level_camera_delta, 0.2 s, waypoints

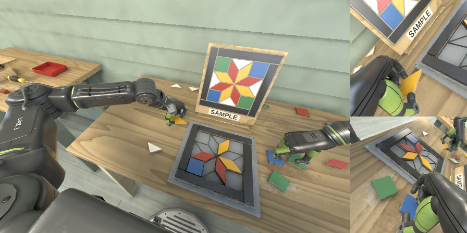R 382 437 196, -3 99 -11, -98 -1 20, 26, tips 16 19 106, 16 75 107, 7 44 74, -10 41 66, -21 39 60. L 9 439 380, 7 99 -8, -74 0 -67, 19, tips 17 -23 107, 17 -69 108, 6 -45 63, -10 -42 56, -22 -41 51. Base. Camera 476, 0 73 68, 100 0 0

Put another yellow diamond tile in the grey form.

R563500502500533499501t500499500i500500500m500500500r500500500l499500500 L546500451499514500485t500495498i501507497m500500500r500500500l500500500 B500500500
